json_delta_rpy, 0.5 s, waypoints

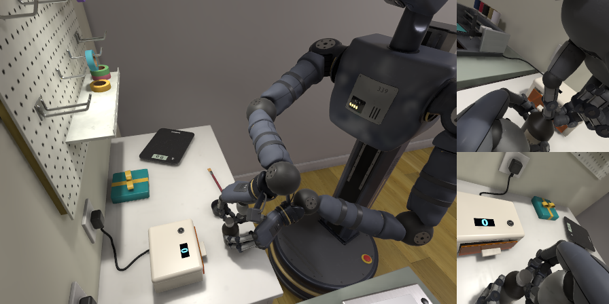R 600 -1 106, 0 -1 -100, 45 -89 1, 4, tips 16 40 122, 24 65 126, 6 52 121, -10 43 56, -22 42 51. L 600 6 56, 58 -69 -44, -76 -64 0, 40, tips 20 -22 124, 24 -78 126, 6 -76 126, -10 -43 56, -22 -42 51. Camera 860 344 690, -44 -64 -63, -83 55 3

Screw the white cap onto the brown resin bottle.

{"right": {"position": {"x": 3.1, "y": 1.6, "z": -1.2}, "rotation": {"roll": 0.4, "pitch": 0.1, "yaw": -6.2}, "grip": 0.00, "thumb": {"thumb_x": 8.9, "thumb_y": 25.2, "thumb_z": -11.4}, "index": {"index_x": -3.7, "index_y": -22.7, "index_z": -7.9}, "middle": {"middle_x": -0.1, "middle_y": -6.4, "middle_z": -2.5}, "ring": {"ring_x": -0.1, "ring_y": 0.3, "ring_z": -0.1}, "little": {"little_x": 0.4, "little_y": 0.0, "little_z": 0.0}}, "left": {"position": {"x": -2.8, "y": -1.3, "z": 0.0}, "rotation": {"roll": 0.0, "pitch": -0.2, "yaw": 0.0}, "grip": 0.26, "thumb": {"thumb_x": -4.8, "thumb_y": -25.7, "thumb_z": -8.0}, "index": {"index_x": -1.9, "index_y": 20.2, "index_z": -5.0}, "middle": {"middle_x": -1.0, "middle_y": 16.4, "middle_z": -5.5}, "ring": {"ring_x": -0.3, "ring_y": 0.5, "ring_z": -0.2}, "little": {"little_x": 0.4, "little_y": 0.0, "little_z": -0.1}}}
